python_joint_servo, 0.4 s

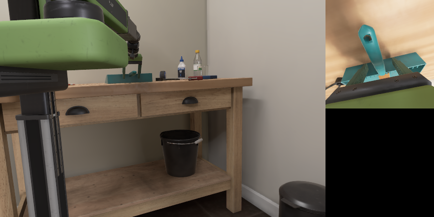R joints -87 201 14 -61 -27, 36 857 1040, -19 48 -86, -94 -35 1, 82. Torso joints 765. Camera 290 -577 1031, -4 99 -14, 100 4 -4
arm.servo_j([-1.524, 0.201, 0.243, -1.069, -0.468])
arm.gripper.move(0.082)
torso.move(0.765)

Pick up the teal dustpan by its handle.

arm.gripper.move(0.042)
